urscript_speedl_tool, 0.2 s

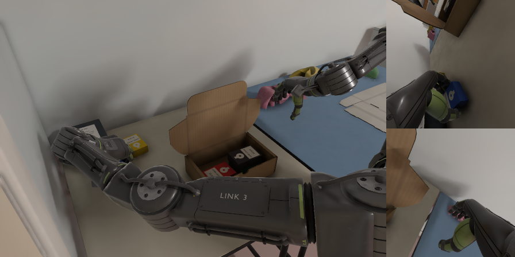R 273 501 796, -10 96 25, -39 -27 88, 70, tips 15 4 125, 21 89 125, 4 89 125, -12 90 122, -27 91 108. L -246 595 642, -25 90 35, -81 0 -58, 50, tips 15 -12 124, 21 -77 126, 4 -77 125, -12 -77 121, -28 -73 109. Base. Camera 616, -2 59 81, 100 3 0

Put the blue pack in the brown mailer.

speedl(in_tool([0.000, 0.000, 0.000, 0.00, 0.00, 0.00]), a=5) # right
rq_move(68) # right
set_thumb([0.000, 0.000, 0.000]) # right
set_index([0.000, 0.000, 0.000]) # right
set_middle([0.000, 0.000, 0.000]) # right
set_ring([0.000, 0.000, 0.000]) # right
set_little([0.000, 0.000, 0.000]) # right
speedl(in_tool([-0.040, -0.013, -0.077, -0.01, 0.01, -0.04]), a=5) # left
rq_move(162) # left
set_thumb([0.000, 0.000, 0.000]) # left
set_index([0.000, 0.000, 0.000]) # left
set_middle([0.000, 0.000, 0.000]) # left
set_ring([0.000, 0.000, 0.000]) # left
set_little([0.000, 0.000, 0.000]) # left
set_base([0.000, 0.000, 0.00])
